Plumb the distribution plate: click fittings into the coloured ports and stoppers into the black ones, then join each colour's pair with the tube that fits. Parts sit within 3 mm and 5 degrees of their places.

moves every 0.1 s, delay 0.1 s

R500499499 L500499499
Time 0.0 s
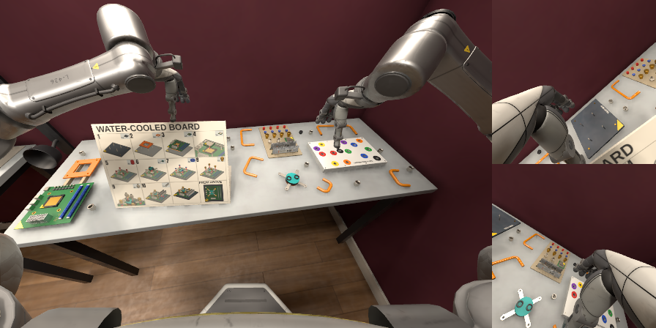C547 R562574354500600500500500600104t509490633i525612635m507613635r489613631e636552294 L446567377500600500500500400104t509510633i525388635m507387635r489387631e372543308

R500497499 L500497499
R500491499e499493501 L500491499e501493501
R499483498e499485501 L500483498e501485501
R499476498e499479502 L499476498e500479501
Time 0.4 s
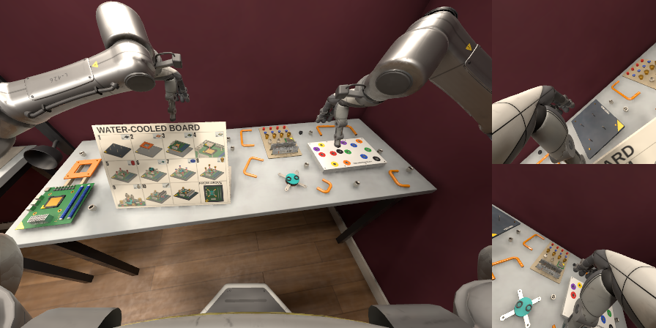C547 R562573354500600500500500600104t509490633i525612635m507613635r489613631e636552293 L446566377500600500500500400104t509510633i525388635m507387635r489387631e372542307

R499472498e498477502 L499473498e502477502
R500472499e499476502 L500472499e502476502
R500478499e499480501 L500478499e502480502
R500480499e499481501 L500479499e501481501
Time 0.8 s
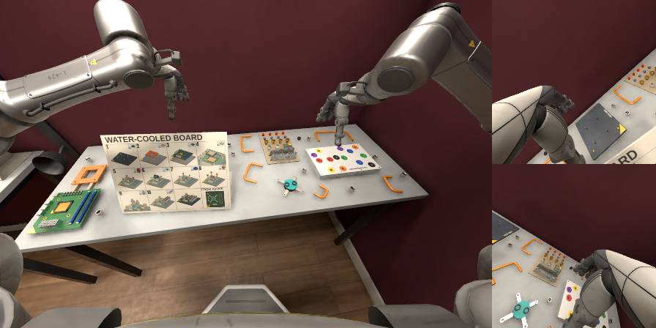C547 R562571354500600500500500600104t509490633i525612635m507613635r489613631e636552294 L446565377500600500500500400104t509510633i525388635m507387635r489387631e372543308

R499480499e499482502 L500480499e502481502
R500480499e499482501 L500479499e502482502
R500480499e499482501 L500480498e501482501
R500483499e499484501 L499483498e501484501
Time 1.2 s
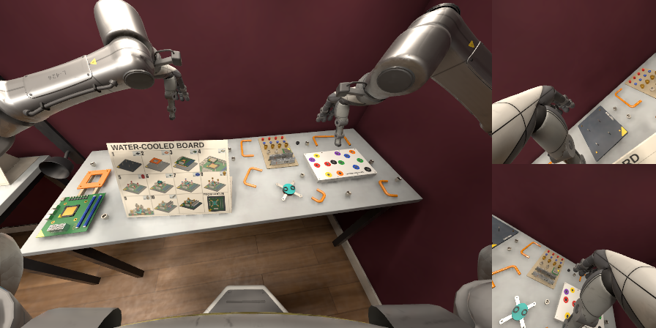C547 R562572354500600500500500600104t509490633i525612635m507613635r489613631e636553294 L446565377500600500500500400104t509510633i525388635m507387635r489387631e372543308

R499490499e500489500 L499490499e500489500
Re499496501
hold
hold
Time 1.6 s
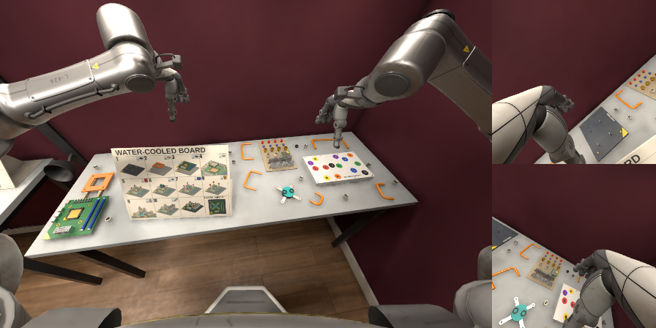C547 R562574354500600500500500600104t509490633i525612635m507613635r489613631e636552294 L446567377500600499500499400104t509510633i525388635m507387635r489387631e372542308

hold
R500498498
hold
Lr499511501
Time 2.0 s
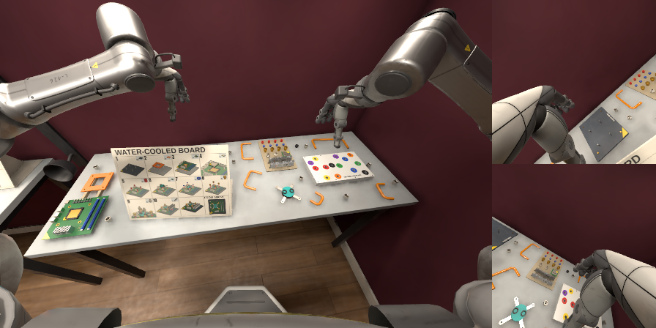C547 R562573354500600500500500600104t509490633i525612635m507613635r489613631e636552294 L446566377500600500500500400104t509510633i525388635m507387635r489387631e372542307

Lr499545493
Li501500500r500562468
Lr501551444
Lr502522452
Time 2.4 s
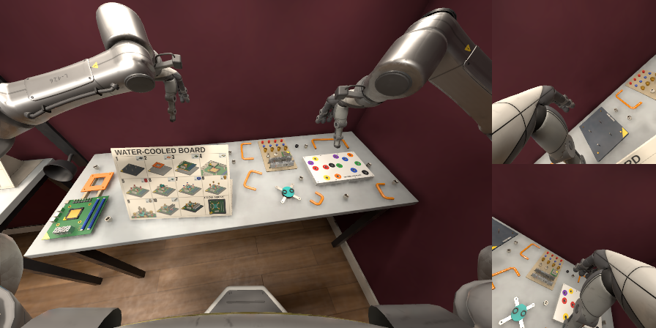C547 R562573354500600500500500600104t509490633i525612635m507613635r489613631e636552294 L446566377500600500500500400104t509510633i525388635m507387635r487446609e372542307

hold
Lr500499492
Lt500499500i500501500m500501500
L493501498
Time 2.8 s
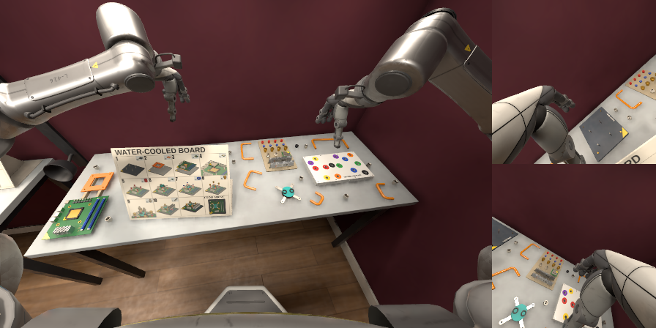C547 R562573354500600500500500600104t509490633i525612635m507613635r489613631e636552294 L446566377500600500500500400104t509510633i526388635m507387635r489457572e372542307

L482503498500501500500t500498500i500502500
L467506498500502500500t501495500i500504500m500503500
L455508498500502500500t501492500i500507500m500507500
L448510497500502500500t501491500i500509500m500509500
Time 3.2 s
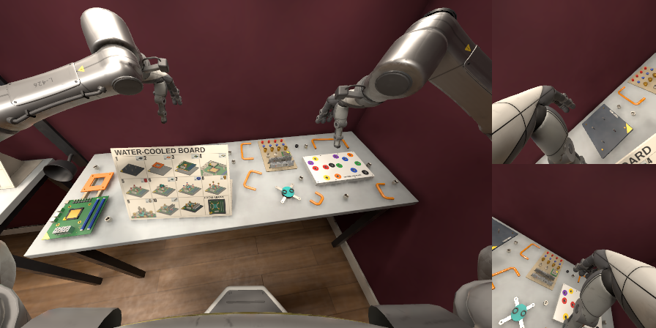C547 R562573354500600500500500600104t509490633i525612635m507613635r489613631e636552294 L436569377500600499498499400098t510505633i526392635m506390635r489456571e367543302

L446511497501503500500t502490500i500510500m500510500
L446511497501503500500t502490500i500510500m500510500
L446510498500502500500t502490500i500510500m500511500
L446510498500502500500t502490501i500510500m500511500e485493468
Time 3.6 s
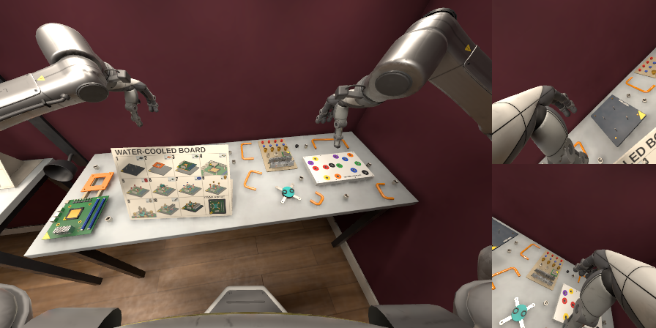C547 R562573354500600500500500600104t509490633i525612635m507613635r489613631e637552294 L410574377500600500493500400068t512491633i526407635m506405635r489456571e354542282

L447510498500503500500t502489501i500511500m500511500e488492471
L447511497t502489500i500511500m500510500e491492475
L447511497500502500500t501491500i500511500m500510500e493493478
L447510498500503500500t501493500i500505500m500505500
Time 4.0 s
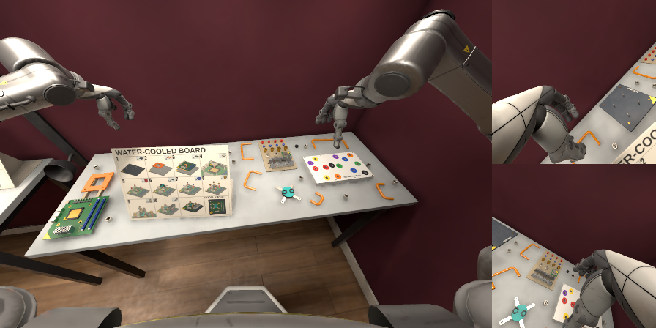C547 R562574354500600500500500600104t509490633i525612635m507613635r489613631e637552294 L390579376500600499490499401044t514479634i526420635m506418635r489456571e350539272

L447510498501503501500t500498500i500504500m500505500
L449513498501502501500t500497500m500504500
L452517497500502500500t500492498i499505499m500505498r500500499
L462528497500502500500t500499500i500501500m500501500r501500500
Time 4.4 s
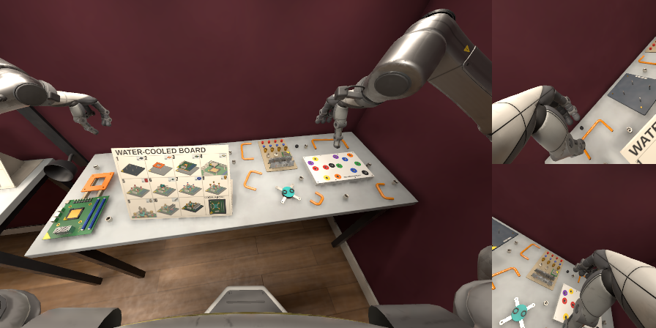C547 R562573354500600500500500600104t509490633i525612635m507613635r489613631e637552294 L367585376500600500486500401033t515474634i526425635m506424635r489456571e348537264

L477542499500502501500t500498500i500501500m500502500
L489551499500503501500t500490498i500504499m500505499r500500498
L495553499501503500500t500502500i500499500m501500500r500500501
L497553498501502500500t499505501
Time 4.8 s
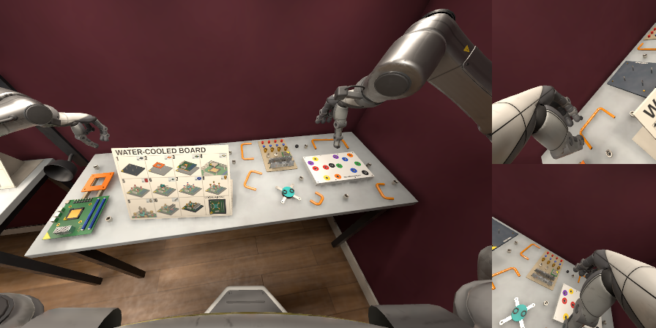C547 R562573354500600500500500600104t509490633i525612635m507613635r489613631e637552294 L357604376501600500481500402021t516466633i525429634m506429634r489456570e347543264

L498553498500502501500m500497501e502526508
L499552499500503501500e503527510
L499553499501503500500e504529510
L500550499501502500500e505529509
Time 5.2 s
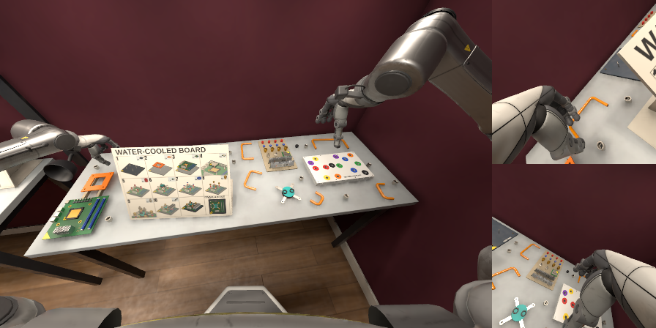C547 R562573354500600500500500600104t509490633i525612635m507613635r489613631e637552294 L356630376501600500477500403031t515473634i525426635m507426635r490456572e348556267

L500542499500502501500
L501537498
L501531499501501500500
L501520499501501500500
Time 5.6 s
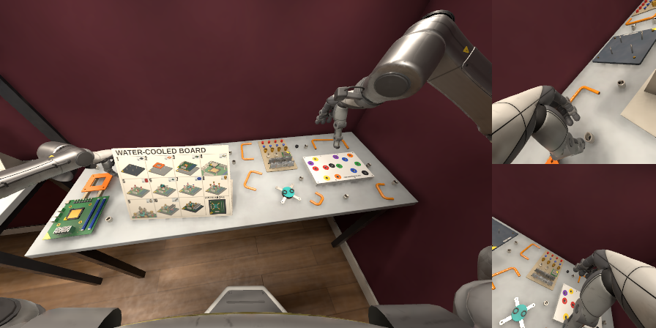C547 R562574354500600500500500600104t509490633i525612635m507613635r489613631e637552294 L356648376501600500475500403031t515473634i525426635m507426635r490456572e350567269

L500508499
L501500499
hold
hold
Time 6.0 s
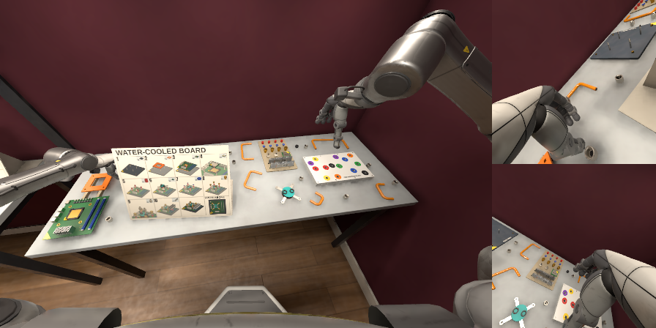C547 R562574354500600500500500600104t509490633i525612635m507613635r489613631e637552294 L356650376500600500474500403031t515473634i525426635m507426635r490456572e351568270

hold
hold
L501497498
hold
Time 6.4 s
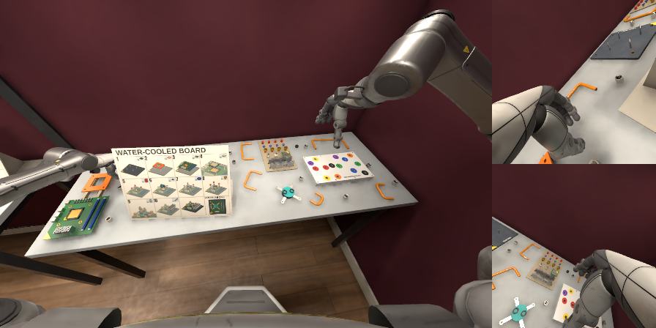C547 R562574354500600500500500600104t509490633i525612635m507613635r489613631e637552294 L356650376500600500474500403031t515473634i525426635m507426635r490456572e351568269

hold
hold
L501497499
L500490495
L498484488
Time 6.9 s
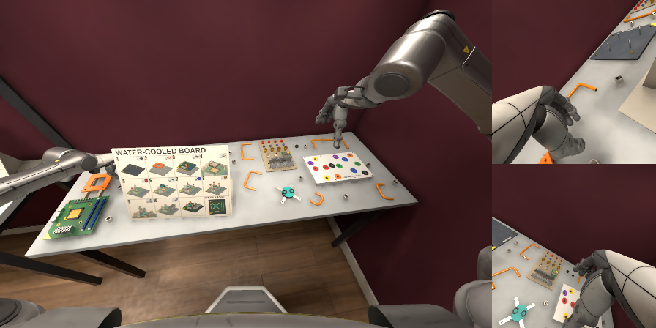C547 R562574354500600500500500600104t509490633i525612635m507613635r489613631e637552294 L356650376500600500474500403031t515473634i525426635m507426635r490456572e350568269

L493487474
L490496465
L493508472
L498515488
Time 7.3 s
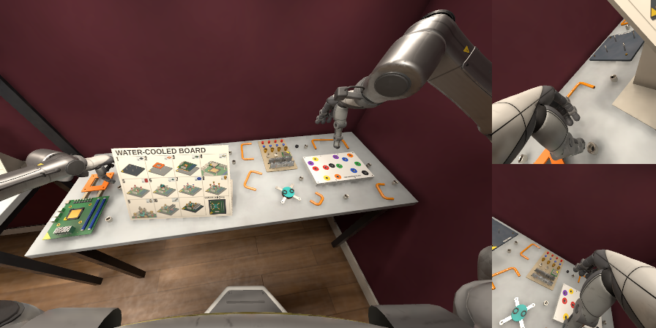C547 R562574354500600500500500600104t509490633i525612635m507613635r489613631e637552294 L352646365500600501474500403031t515473634i525426635m507426635r490456572e346560260

L500512498
hold
hold
hold
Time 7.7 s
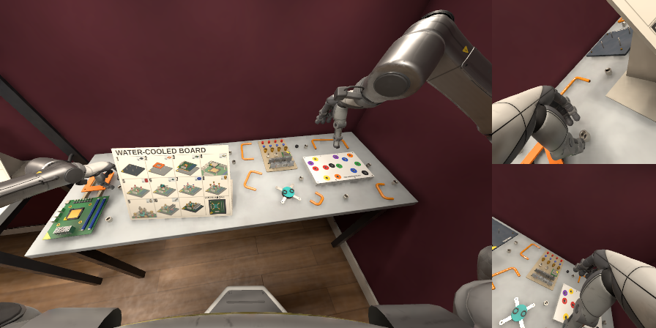C547 R562574354500600500500500600104t509490633i525612635m507613635r489613631e637552294 L352650364500600500474500403031t515473634i525426635m507426635r490456572e347562260

hold
hold
L501503498
L501508498
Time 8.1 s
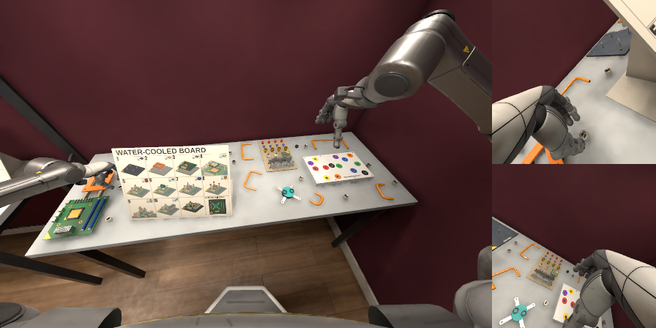C547 R562574354500600500500500600104t509490633i525612635m507613635r489613631e637552294 L352650364500600500474500403031t515473634i525426635m507426635r490456572e347562260

L500511498
L500512499t500497500m500501500
L500512499t501494500i500503500m500504500
L501510499m500504500
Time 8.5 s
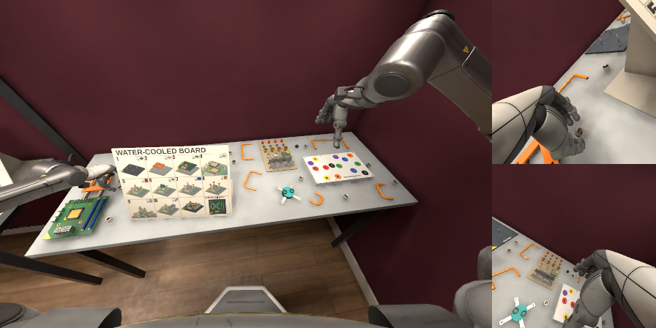C547 R562574354500600500500500600104t509490633i525612635m507613635r489613631e637552294 L352656363500600500474500403030t515472634i525426635m507426635r490456572e348566261

L501507499t501495500i500504500m500504500
L501503499t501496500i500504500m500504500
L501500499t501496500m500504500
Lt501496500i500504500m500505500
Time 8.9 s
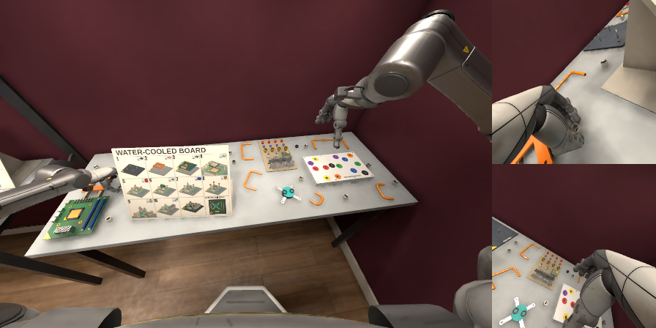C547 R562574354500600500500500600104t509490633i525612635m507613635r489613631e637552294 L352659363500600500474500403019t516466634i525430635m507431635r490456572e348568261

Lt501496500i500504500m500505500
Lt500501500i500504500m500499500
R500500498 L501496499i500504500
R492505494500498500500 L501484499t501496499i500499500m500503499r500500499
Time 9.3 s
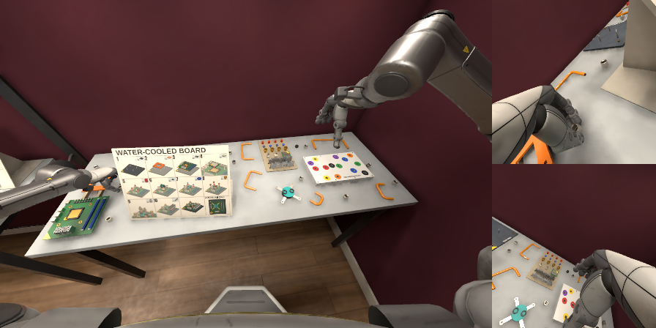C547 R562574354500600500500500600104t509490633i525612635m507613635r489613631e637553294 L352659363500600500474500403015t516465635i526435635m507433636r490456572e348567261

R482511489500495500500 L501470499500501500500t501490497i500501499m500506498r500500498e496480500
R472517483500492500500 L501461499500502500500t501490498r500500497
R464522479500490500500 L501457499500503500500t501491498i499504499r500500497
R459525477501490499500 L501451499501504500500t501490497m500505498r500500497
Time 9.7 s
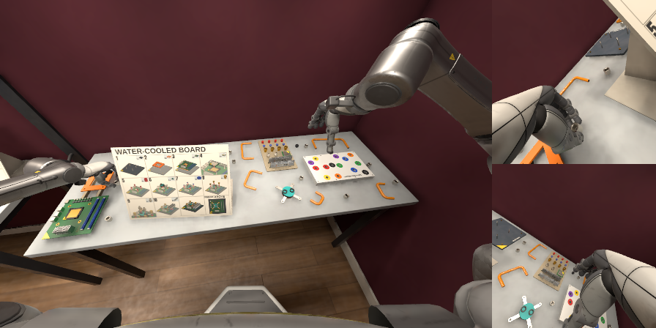C547 R553578349501600500491500600104t509490633i525612635m507613635r489613631e632556299 L352645363500600500472500404012t516462634i526434635m507435635r490456569e346556259

R458526476501489499500 L502447499501504500500t501489497i499505499m500506498r500500497
R458525476500489500500 L502445500500505500500t501488496i499506498m500507497r500500497
R459525476499489500500e471524522 L503445500500505500500t501488496r500500497
R459525476500489500500 L504446500500505500500t501488496r500499497
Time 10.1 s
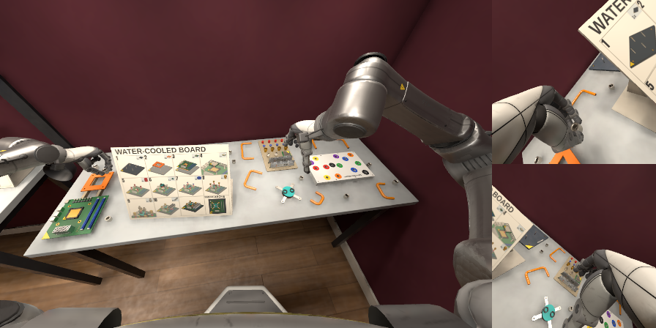C547 R534590339502600501476500597104t509490633i525612635m507613635r489613631e621565310 L352623364499600502466501406011t516462634i526435635m507435635r490456565e345543256

R459525476500489500500 L504446500501505501500t501488496r500499497
R458525476500489500500 L505445500501505501500t501488496r499499497
R458525476500489500500 L507446501500505500500t501488496
R459525476500489500500e462525514 L513450504500505500500t501488496r500499499
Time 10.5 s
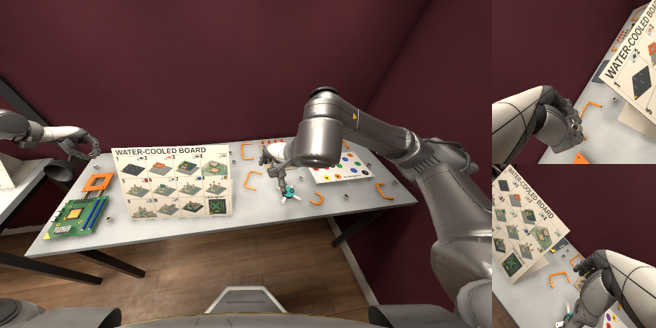C547 R518601331503600501462500592104t509490633i525612635m507613635r489613631e610572316 L354603364498600503460502408011t516462634i526435635m507435635r489455562e346536254

R459525476500489500500e461526511 L520456508501505500500t501488496r500498499
R459525476500489500500e460524509 L533473513501505500500t501490497i499505498m499506498
R459525476500489500500e461522507 L544490518500505500500t500492498i499504499m499505499
R459526477500489500500e461521504 L549499520500505500500t501492498
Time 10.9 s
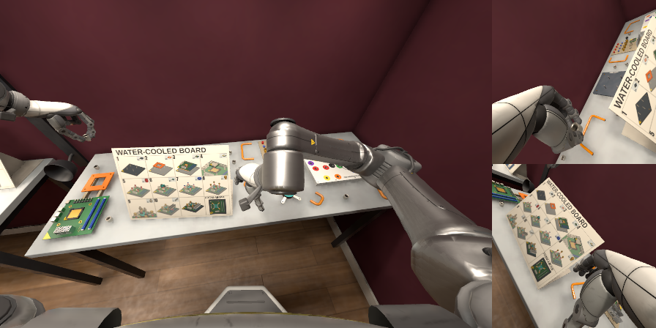C547 R499612321504600501447501585104t509490633i525612635m507613635r489613631e592583322 L363586368498600504453503412011t516462634i526435635m507435635r489453560e347534257

R458526477500489501500e461520501 L551500521501505500500t501492498m500505498
R459525476500489501500e462519499 L551499520502505500500t501491498
R460524476500489500500e463517498 L550498519502505501500
R462523478500490500500e465515497 L549498519501505500500
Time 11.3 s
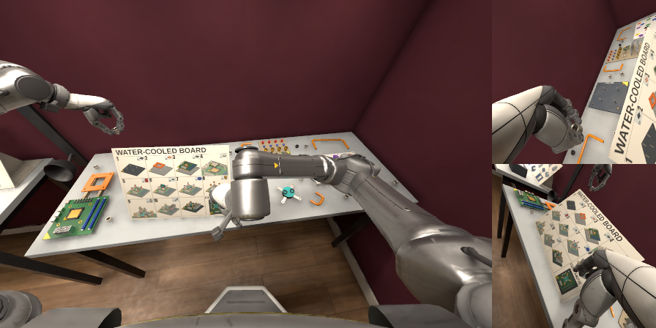C547 R481624311504600502434501575104t509490633i525612635m507613635r489613631e575591323 L384586377498600505447503415011t516463634i526435635m506436635r489453560e349542269

R465521480500491501500e469514495 L550499520501505500500
R473517485501493501500 L550499520501505500500t501491497
R482511489500495501500 L550499520501505501500e519513536
R491505494 L550500520502505501500e521510536
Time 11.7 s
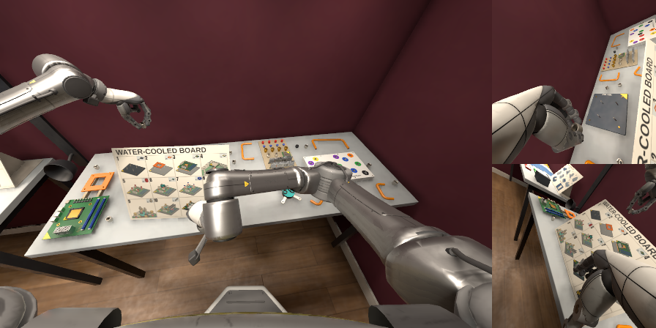C547 R466633303505600503424501565104t509490633i525612635m507613635r489613631e561596322 L405586386498600506441503420011t516463635i526435635m506435635r489453560e355549284

L548503518502505500500t500491497
L536516513501504500500t500490497
L522529508501504500500t501489497m500505498
L510530503t501488496i499505498m500506497
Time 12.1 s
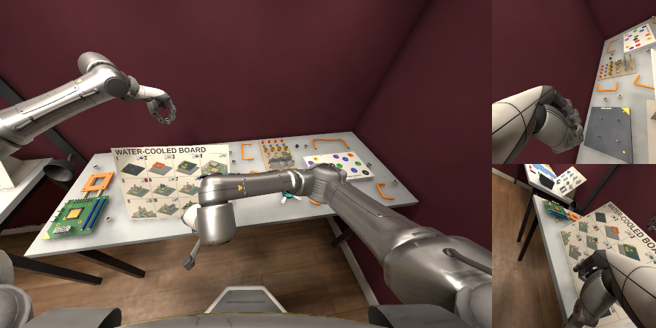C547 R463634302504600503423501564104t509490633i525612635m507613635r489613631e558597322 L424589393497600507435503424011t516463634i526435635m506435635r489453560e363554297

L503522499501501500500t501488496
L501511498t500488496
Lt500489497
R502499499 L502499499t500489497
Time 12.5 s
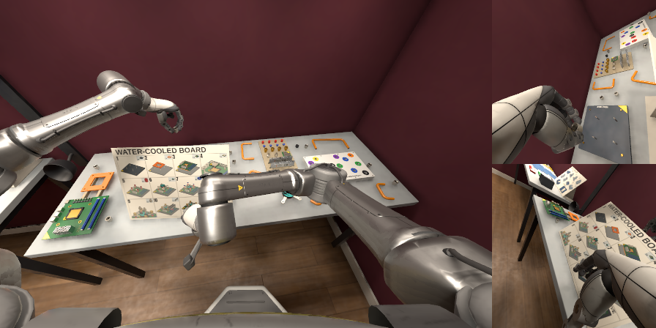C547 R463634302504600503423501564104t509490633i525612635m507613635r489613631e559597322 L426600395498600508433504426011t516462634i526435635m507435635r489453560e365559298

Lt500489497
Lt500488497
Lt500488497
R501499498 Lt500488496
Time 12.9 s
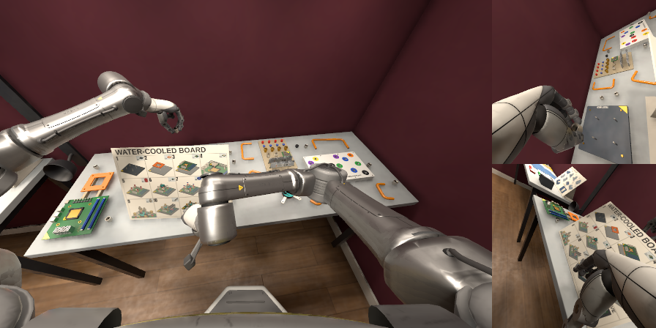C547 R463634302504600503423501564104t509490633i525612635m507613635r489613631e559597322 L426600395498600508433504426011t516462635i526435635m507436635r489453560e365560298

Lt500488496
Lt500488496
Lt500489496
R501499499 Lt500489496
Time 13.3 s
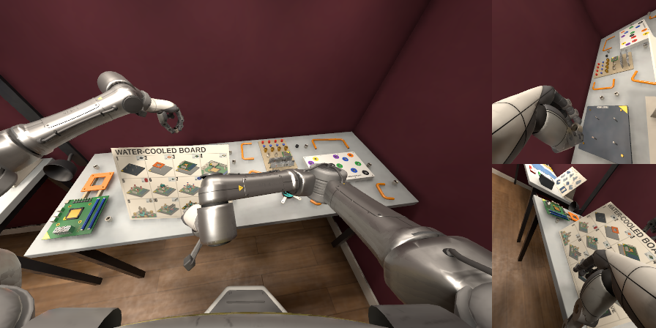C547 R463634302504600503423501564104t509490633i525612635m507613635r489613631e559597322 L426600395498600508433504426011t516462634i526435635m507435635r489453560e365560298

Lt500489497
Lt500489497 B501498497
Lt500488497 B506494488
Lt500488497 B512487475
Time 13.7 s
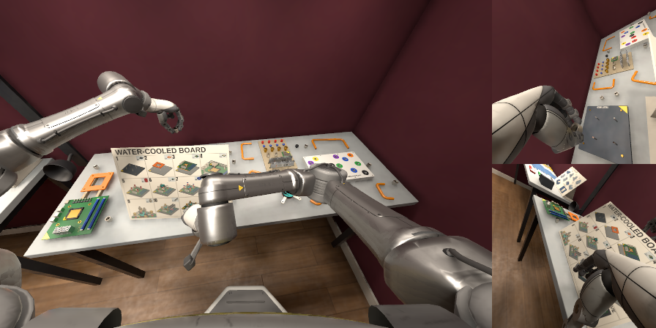C547 R463634302504600503423501564104t509490633i525612635m507613635r489613631e559597322 L426600395498600508433504426011t516462634i526435635m507436635r489453560e365560298

R504499501500500500500 Lt500488496 B519479462
Lt500488496 B524472451
Lt500488496 B528467442
Lt500489497 B531462434
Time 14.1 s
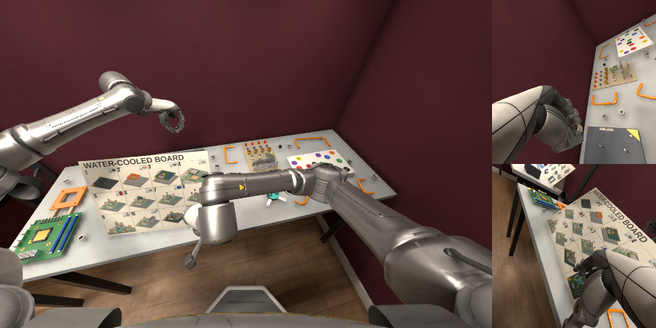C547 R464634302504600503423501564104t509490633i525612635m507613635r489613631e560597322 L427600395498600508433505426011t516462634i526435635m507435635r489453560e367560299

Lt500489497 B534459428
Lt500489496 B535457425
Lt500488496 B535457424
Lt500488496 B534458425
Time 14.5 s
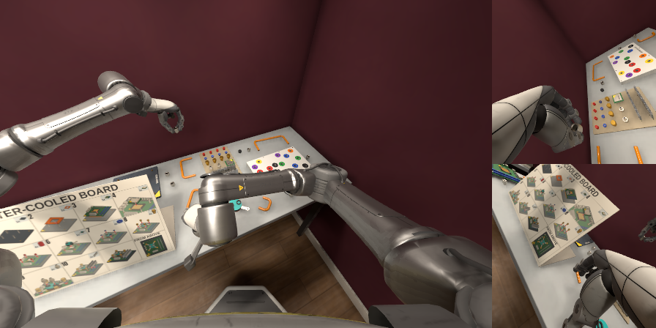C547 R464634302504600503423501564104t509490633i525612635m507613635r489613631e559597322 L427600395498600508433504426011t516462634i526435635m507436635r489453560e366560298

Lt500489497 B532460429
Lt500489497 B530463435
Lt500489497 B526469444
Lt500488496 B522475455
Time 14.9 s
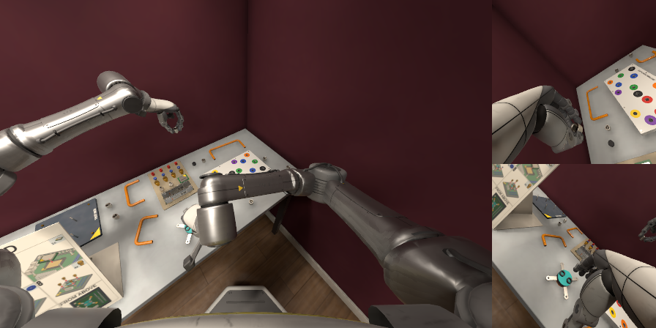C547 R463634301504600503423501564104t509490633i525612635m507613635r489613631e558597321 L426600394497600508433504426011t516462634i526435635m507436635r489453560e364559297

Lt500488496 B516482466
Lt500488496m500506498 B510489479
Lt500489497
Lt499489497
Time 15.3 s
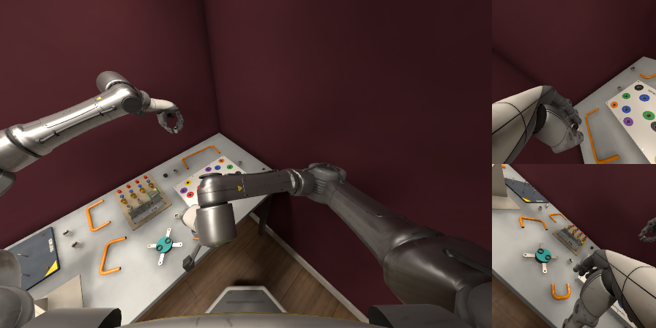C547 R462634301504600503423501564104t509490633i525612635m507613635r489613631e557597321 L426600394497600507433504426011t516462634i526435635m507435635r489453560e363559296

Lt499491497m500505498
Lt499490497i499504499
Lt499490497
Lt499490497
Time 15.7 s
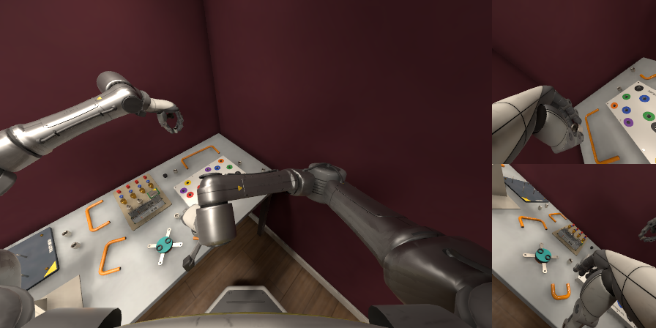C547 R463634302504600503423501564104t509490633i525612635m507613635r489613631e559597322 L426600395498600508433504426011t516463634i526435635m507435635r489453560e365560298

Lt499490497
Lt499490497
Lt499490497
Lt499490497
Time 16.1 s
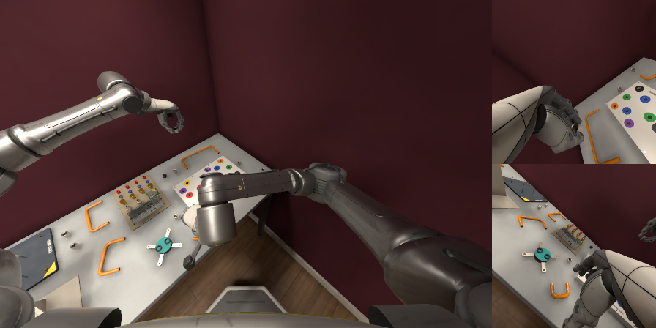C547 R463634302504600503423501564104t509490633i525612635m507613635r489613631e558597322 L426600395498600508433504426011t516463634i525435635m507435635r489453560e365560298

L503501499t499490497
L508508498500501500500t499490497
L513518496499502500500t499490497
L519530494498503500500t499490497
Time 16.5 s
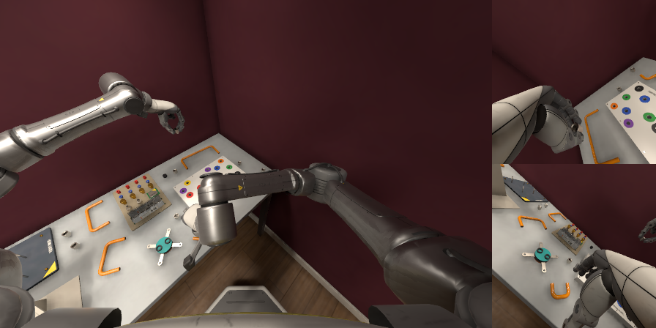C547 R463634302504600503423501564104t509490633i525612635m507613635r489613631e558597322 L428601394498600508433504426011t516463634i525435635m507435635r489453560e365561298

L524538492498504500500t499490497
L527542492498504499500t499490497
L528542492498504499500t499490497
L528544492498504500500t499490497
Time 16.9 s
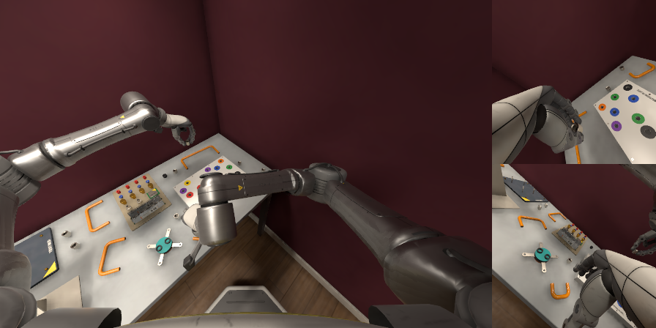C547 R463634302504600503423501564104t509490633i525612635m507613635r489613631e558597322 L438619391499600504428502430011t516463634i525435635m507435635r489453560e371572301

L527542492498505500500t499490497
L525540492498504499500t499491497
L521535494499503499500t499490497m500506498
L513527496499502500500t499490497
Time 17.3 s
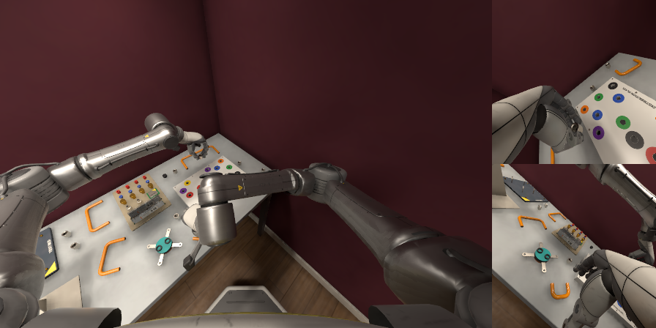C547 R463634302504600503423501564104t509490633i525612635m507613635r489613631e558597322 L448636389500600501425500434011t516463634i525435635m507435635r489453560e375581303

L506519497500501500500t499490497
L503509498t499489496i499505498m499506497
Lt499489496
Lt499489496
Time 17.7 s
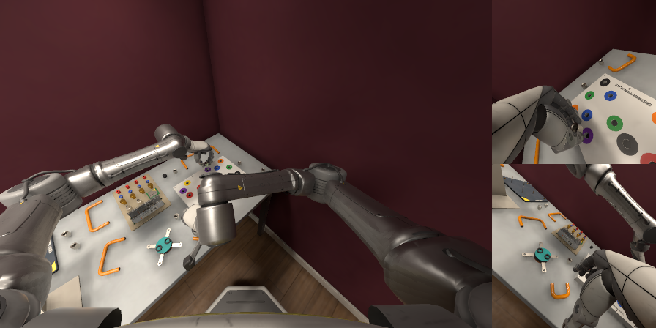C547 R463634302504600503423501564104t509490633i525612635m507613635r489613631e558597322 L451645388500600500423500436011t516463634i525435635m507435635r489453560e378586303

Lt499488497
L500500499t499488497
L501505498502500501500t499488497
L501509496504500502500t499488497
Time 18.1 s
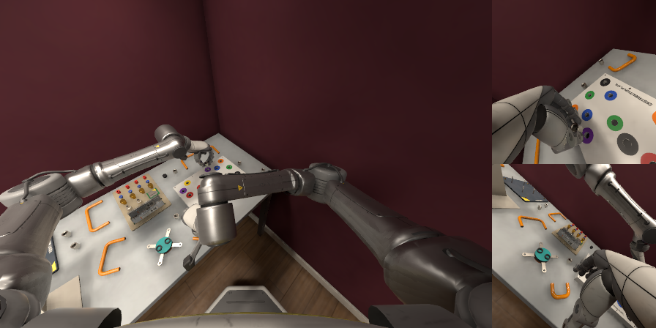C547 R463634302504600503423501564104t509490633i525612635m507613635r489613631e558597322 L451645388500600500423500436011t516463634i525435635m506436635r489453560e378586303

L501510497t499488497
L502508498t499488496
L502507499t499488496
L501506499t499489496
